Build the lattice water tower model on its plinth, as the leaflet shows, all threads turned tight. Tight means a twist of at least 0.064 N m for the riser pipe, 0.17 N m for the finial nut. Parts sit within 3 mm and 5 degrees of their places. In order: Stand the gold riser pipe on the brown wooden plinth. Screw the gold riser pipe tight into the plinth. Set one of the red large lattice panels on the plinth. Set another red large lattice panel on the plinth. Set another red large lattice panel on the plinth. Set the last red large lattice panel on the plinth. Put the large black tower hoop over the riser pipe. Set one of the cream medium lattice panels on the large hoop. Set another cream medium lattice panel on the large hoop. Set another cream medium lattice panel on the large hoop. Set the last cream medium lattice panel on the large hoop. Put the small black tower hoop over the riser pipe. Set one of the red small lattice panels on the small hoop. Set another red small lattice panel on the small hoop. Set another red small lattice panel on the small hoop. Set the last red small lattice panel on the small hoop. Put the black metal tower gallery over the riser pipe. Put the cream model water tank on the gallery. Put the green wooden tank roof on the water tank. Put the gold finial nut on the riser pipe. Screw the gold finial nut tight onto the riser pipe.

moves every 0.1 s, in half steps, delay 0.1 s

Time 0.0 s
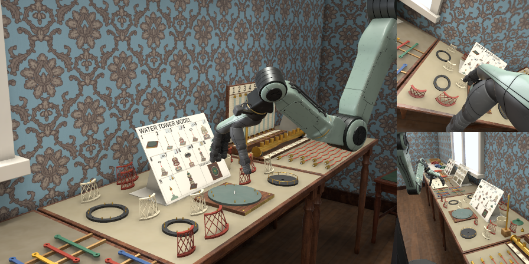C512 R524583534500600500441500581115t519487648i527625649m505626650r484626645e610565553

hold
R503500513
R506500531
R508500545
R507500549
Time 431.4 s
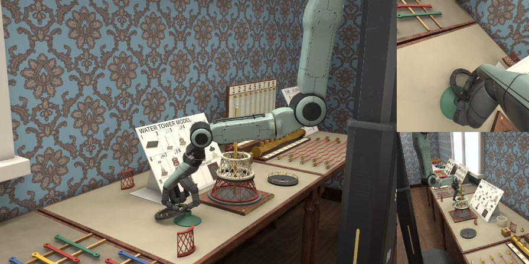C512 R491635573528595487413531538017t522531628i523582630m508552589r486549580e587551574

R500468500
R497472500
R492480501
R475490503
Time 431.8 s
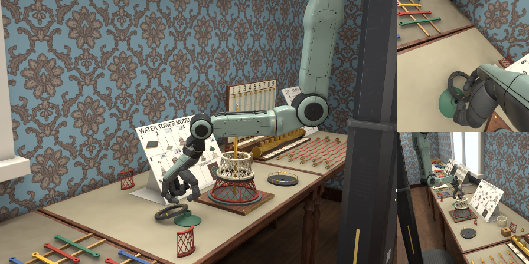C512 R491629573528595487413531538017t522531628i523582630m508552590r486549580e588551574

R459498506
R455500508
R462500506
R479500504
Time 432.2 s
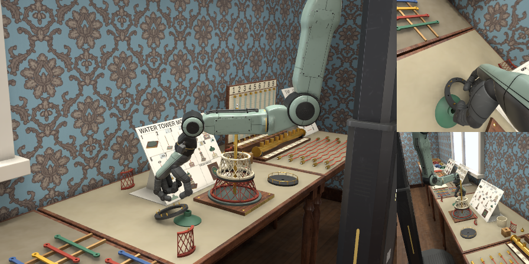C512 R483628574528595487413531538017t522531628i523582630m508552590r486549580e581550574

hold
hold
hold
hold
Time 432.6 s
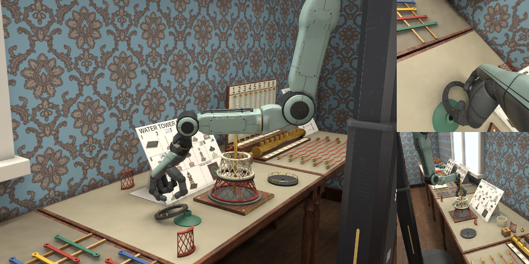C512 R481628575528595487413531538017t522531628i523582630m508552590r486549580e578550574

Rt500495506i499510504m499502505r500500501
Rt500474516i499530507m498514525r499501515
Rt499450513i502550503m497554544r497529547
Rt496439495i505553495m498586534r496582550
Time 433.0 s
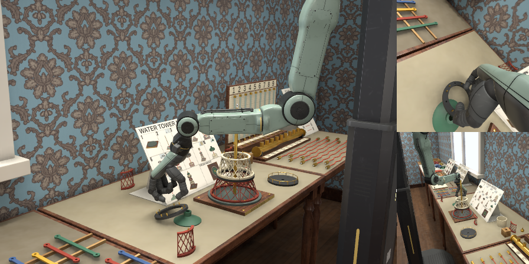C512 R481628575528595487413531538033t522523637i522594635m507555599r486548584e578550574

Rt495454484i505541489m499586508r498601523
Rt498475484i503523491m501552492
Rt501492492i501510495m500521492r502527490
Rt502496495r501511494
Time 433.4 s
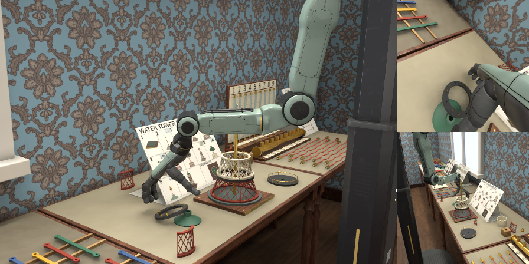C512 R481628575528595487413531538115t518460630i527652628m505650629r483646628e578550574

Rt501498497
hold
R500498500t500502501i500498502m500498502r500498502
R499490502502506501500t500506504i500495505m500494505r500494506
